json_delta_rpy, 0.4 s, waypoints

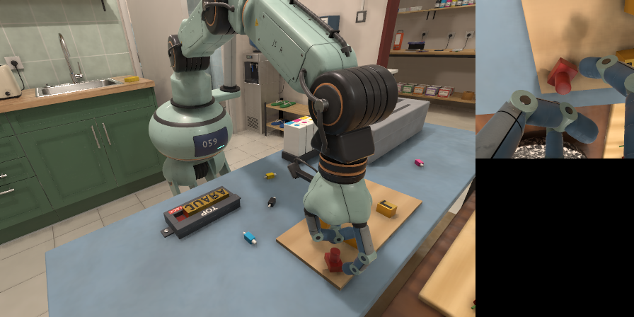R 649 -136 43, 0 1 -100, 59 81 1, 48, tips 0 28 102, 30 17 146, -30 17 147. Base. Camera 802 -419 371, -73 52 -45, 61 79 -7

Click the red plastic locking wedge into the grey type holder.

{"arm": {"position": {"x": -0.1, "y": 0.0, "z": 0.0}, "grip": 0.24, "thumb": {"thumb_x": 0.0, "thumb_y": 0.0, "thumb_z": -0.6}, "index": {"index_x": -10.5, "index_y": -5.8, "index_z": 2.3}, "middle": {"middle_x": 11.2, "middle_y": -5.9, "middle_z": 1.8}}, "base": {"forward": -0.1, "left": 0.1, "turn_left": 0.0}}
